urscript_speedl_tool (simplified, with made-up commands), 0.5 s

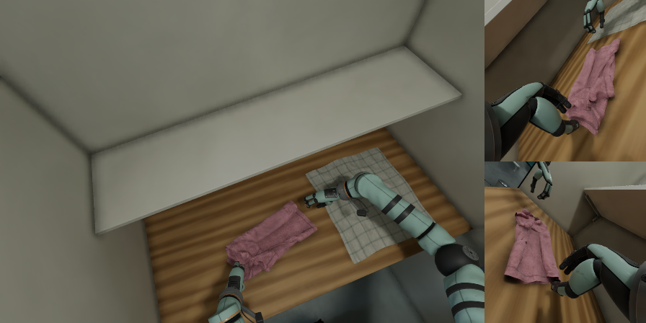R 161 917 352, -31 95 0, -95 -31 3, 25, tips 13 21 104, 18 58 105, 3 58 105. L -103 895 114, 0 99 14, -2 14 -99, 24, tips 13 -21 104, 18 -57 105, 3 -58 105. Base. Camera 1003, -9 85 52, 99 11 0

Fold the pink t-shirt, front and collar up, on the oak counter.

right: speedl(in_tool([0.000, 0.000, 0.000, 0.00, 0.00, 0.00]), a=5)
right: rq_move(177)
right: set_thumb([0.000, 0.000, 0.000])
right: set_index([0.000, 0.000, 0.000])
right: set_middle([0.000, 0.000, 0.000])
left: speedl(in_tool([0.032, 0.004, 0.012, 0.14, -0.05, -0.16]), a=5)
left: rq_move(162)
left: set_thumb([0.000, 0.005, 0.000])
left: set_index([0.000, -0.006, 0.000])
left: set_middle([0.000, -0.005, 0.000])
set_base([0.000, 0.000, 0.000])
